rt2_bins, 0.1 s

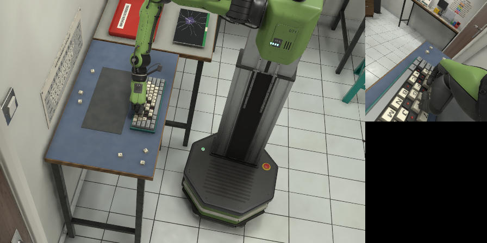R 215 -470 24, -2 4 -100, 98 18 -1, 9, tips 18 30 106, 18 63 106, 7 44 74, -10 40 66. Base. Camera 1375 -138 1517, -61 -8 -79, -26 96 10

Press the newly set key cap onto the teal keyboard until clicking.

0 128 128 129 129 129 128 228 128 128 128 128 128 128 128 128 128 128 128 128 128 128 128
